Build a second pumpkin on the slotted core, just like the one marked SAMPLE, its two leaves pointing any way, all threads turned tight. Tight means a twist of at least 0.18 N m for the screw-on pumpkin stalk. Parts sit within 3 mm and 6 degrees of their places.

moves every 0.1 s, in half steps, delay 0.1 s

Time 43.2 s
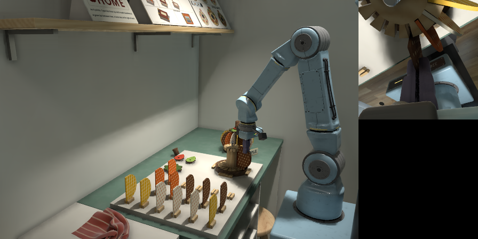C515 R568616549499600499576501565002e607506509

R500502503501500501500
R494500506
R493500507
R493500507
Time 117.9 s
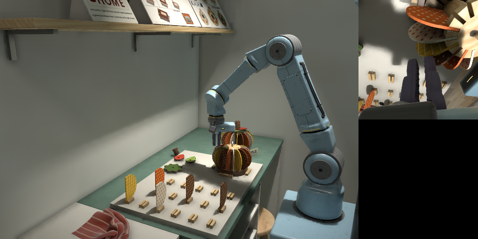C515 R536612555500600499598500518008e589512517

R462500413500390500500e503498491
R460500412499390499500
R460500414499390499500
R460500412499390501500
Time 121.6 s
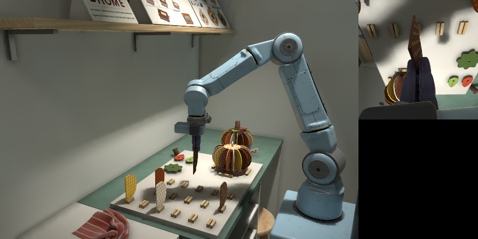C515 R518594517500600499402500519002e595509515

R545450615500454500500
R546476617500452500500
R546492617499450499500
R547498615499452499500
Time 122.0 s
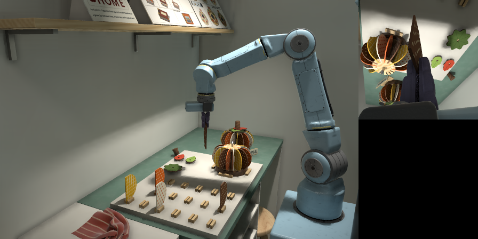C515 R528584542500600499401500483002e602509520

R546500617500452500500e519510546
R547502615501452499500e518514553
R534506588501462499500e524518562
R521508556500474500500e534522572
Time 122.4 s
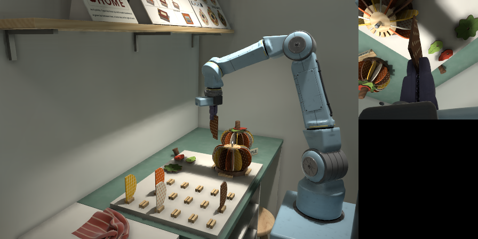C515 R538584567500600499413500451002e607511531

R516506538500480500500e540528577
R515506537500482500500e544536584
R513522535500484500500e540540580
R512546531500486500500e522536563
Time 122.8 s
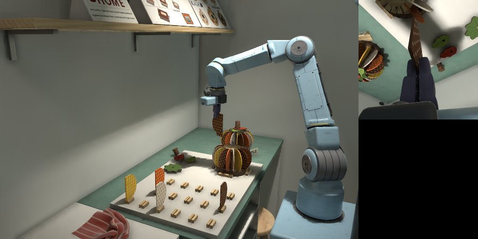C515 R541586576500600500422500438002e615519548

R509574517500490500500e508530547
R504594501
R506600494
R506592494
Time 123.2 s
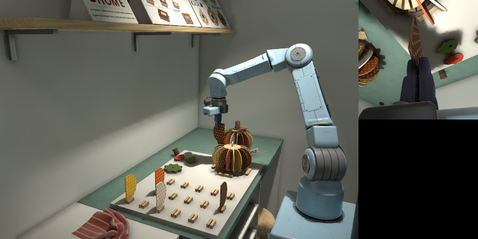C515 R543603579500600500425500434002e615525558

R506568494
R503546494
R503524497
hold
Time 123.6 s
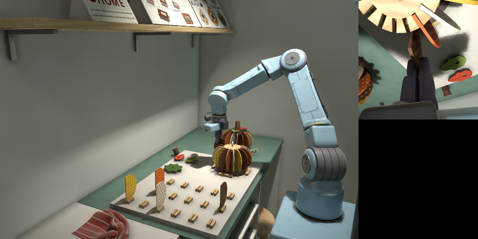C515 R544616578500600500425500434002e614528561

hold
hold
R501498499
R503496497
R504496496
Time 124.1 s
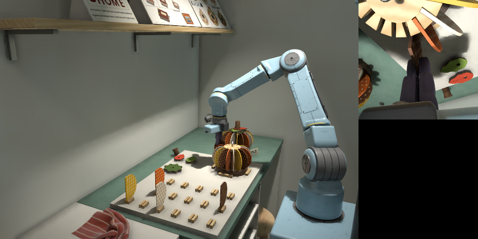C515 R544616578500600500425500434002e614528561

R506498494
R507498493
R507500493
R507500493
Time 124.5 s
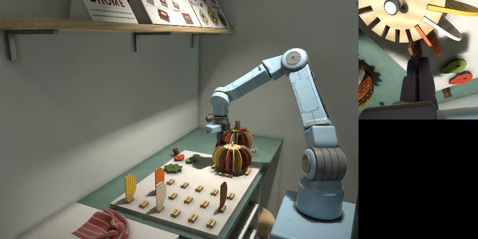C515 R545616576500600500425500434002e615527560

R507500493
R506500494
R504504496
R503506497
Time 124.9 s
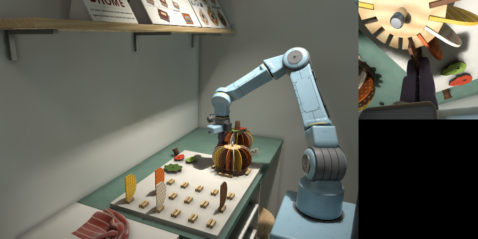C515 R547616575500600500425500434002e616526559

R501508499
R500510500
R500512500
R500510500
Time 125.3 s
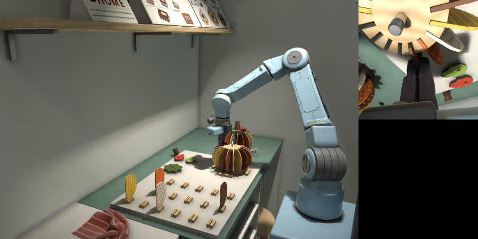C515 R547618575500600500425500434002e616527560

R500510500500500500510
R500508500500500500503
hold
hold
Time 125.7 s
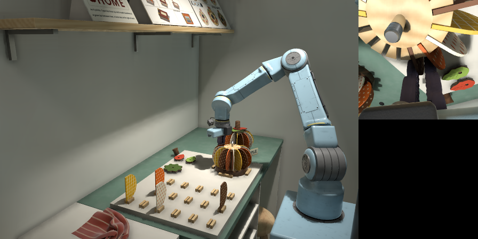C515 R547620575500600500425500434008e615528561

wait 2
R501498501
R501496501
R501484501
R501470501e511492491
R501462501
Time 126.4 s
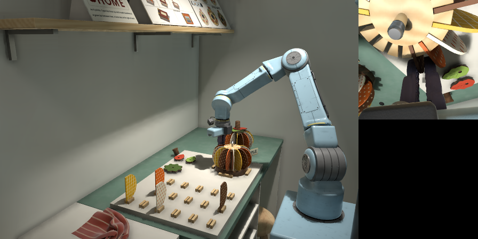C515 R547617575500600500425500434008e617526559

R499464501
R493476496500502500500
R490490490500506500500
R473500476500512500500
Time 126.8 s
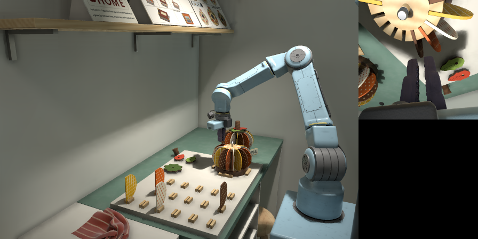C515 R546611575500600500424500435008e617524557

R454502461500518500500
R432500443500526500500
R418500429500534500505
R407500421500536500500
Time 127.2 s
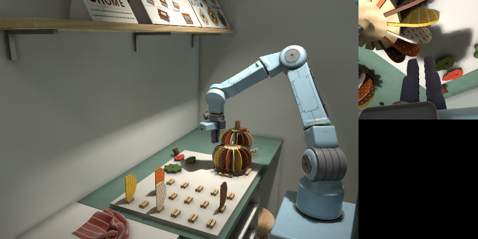C515 R535611565500600499415500448008e605524554

R405500420500536500500
R405500420501536501500e416516480
R404500415501536501500
R404500418500536500500
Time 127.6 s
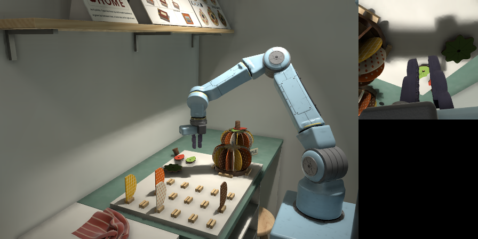C515 R514611547500600499404500473013e586527549

R405500420500536500500
R405500420501536501500
R407500418501536501500
R407500418501534501500
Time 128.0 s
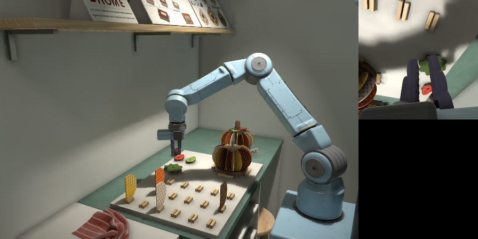C515 R494611529500600499400500501013e567533540

R404500418500534500500e414544448
R404500418500536500500e415550444
R408500422501536501500e420552434
R419502428501532501500
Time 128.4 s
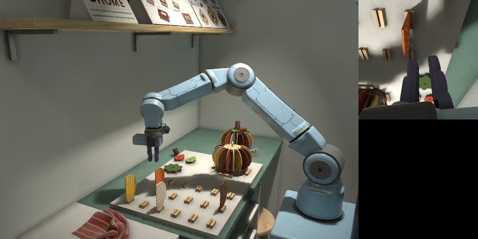C515 R473611511501600499404501528013e548544527

R434506442501528501500
R454512461500520500500
R471518475500510500500
R487514490501504501500
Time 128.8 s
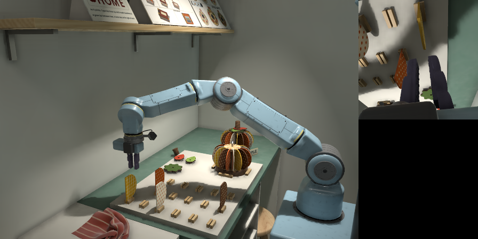C515 R461613500501600499411501545013e539552517

hold
hold
hold
R500508500
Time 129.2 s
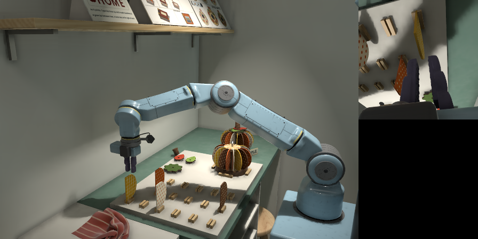C515 R460614499500600500411500546013e539553516

R501516501
R501528501
R500536500
R497530503
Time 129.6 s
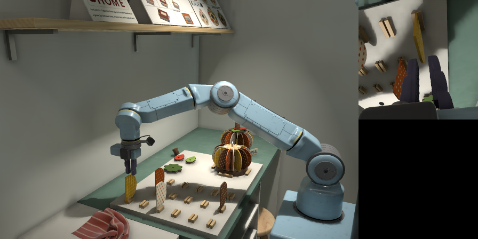C515 R460619499500600500411500545013e538554517

R496514504500500500487
R497504503
hold
hold
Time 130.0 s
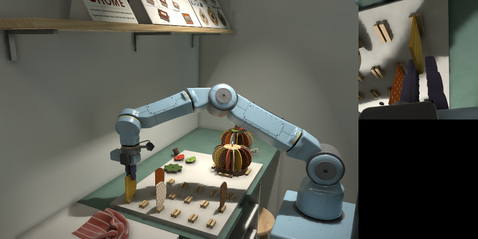C515 R459622500500600500411500546003e537556517

hold
hold
R500498500
R501486501
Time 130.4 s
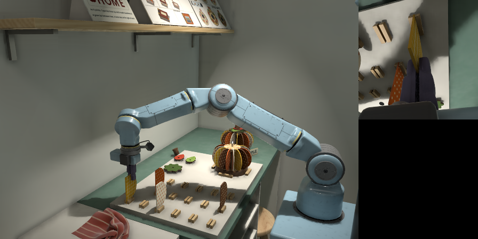C515 R459622500500600500411500546002e537555517

R506466506
R520436519500496500500
R539408535499490499500
R560394555497484500500e567428540
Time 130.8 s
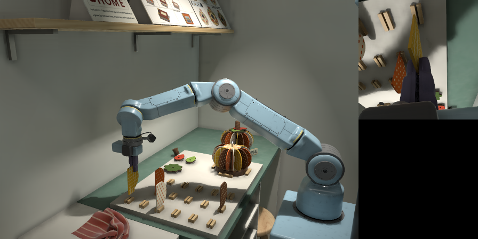C515 R464609504500600499409500542002e543547519

R578394572499480499500e583422549
R589418583500478500500e593426551
R595446586500476500500e597434549
R598472589499476499500e596444548
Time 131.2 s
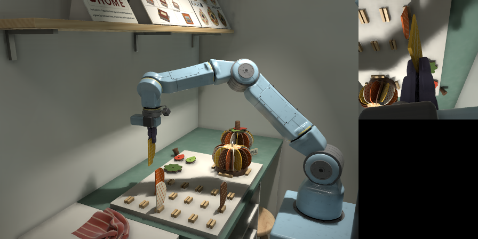C515 R482591521499600499404500527002e563531530

R596490587499476499500e591454544
R598500589499476499500e591462538
R598500589499476499500e590468531
R595500586500478500500e585472524
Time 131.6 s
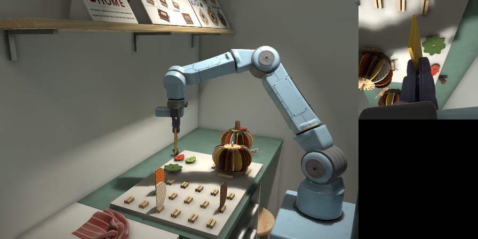C515 R503590540500600499400500509002e583523539

R596500587501478499500
R596500587499476499500
R596500587499476499500
R596500587500476500500
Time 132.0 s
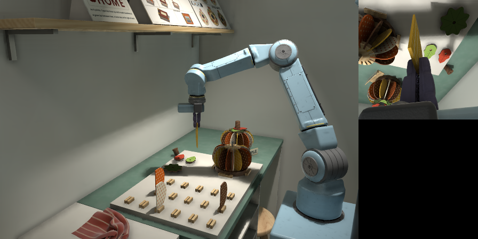C515 R523590559500600499400500491002e600518542

R596500587500476500500
R591500582500478500500e564496514
R585500576500478500500
R568500562500482500500
